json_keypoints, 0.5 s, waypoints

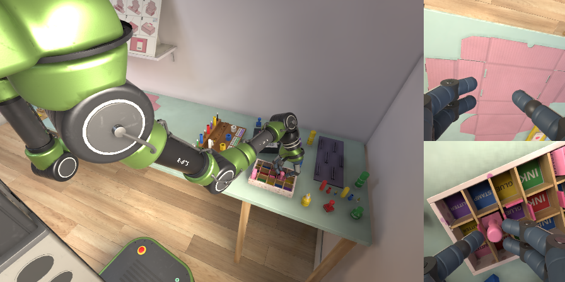R 617 -407 68, -1 7 -100, 13 99 7, 20, tips 0 -20 145, 12 17 147, -12 16 146. L 378 428 194, 17 23 -96, -28 94 17, 39, tips 0 29 145, 12 -27 146, -12 -27 146. Base. Camera -44 -506 792, 61 42 -67, 56 -83 -1
{"right": {"points": [617.8, -416.5, 188.1, 614.4, -427.2, 67.0, 619.8, -387.7, 69.9], "thumb": [0.0, -20.4, 144.5], "index": [11.5, 16.9, 146.6], "middle": [-11.5, 16.5, 146.5]}, "left": {"points": [358.0, 401.3, 308.8, 370.1, 456.3, 198.8, 386.7, 400.5, 188.7], "thumb": [0.0, 28.7, 145.2], "index": [11.5, -27.4, 146.1], "middle": [-11.5, -27.4, 146.1]}, "base": [0.0, 0.0, 0.000]}

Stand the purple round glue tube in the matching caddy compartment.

{"right": {"points": [630.4, -334.8, 239.7, 629.3, -354.5, 118.2, 629.2, -299.5, 121.7], "thumb": [0.0, -26.6, 145.4], "index": [11.5, 25.3, 146.6], "middle": [-11.5, 25.4, 146.5]}, "left": {"points": [358.0, 401.2, 309.0, 370.1, 456.2, 199.0, 386.7, 400.3, 188.7], "thumb": [0.0, 29.0, 145.3], "index": [11.5, -27.8, 146.2], "middle": [-11.5, -27.8, 146.2]}}
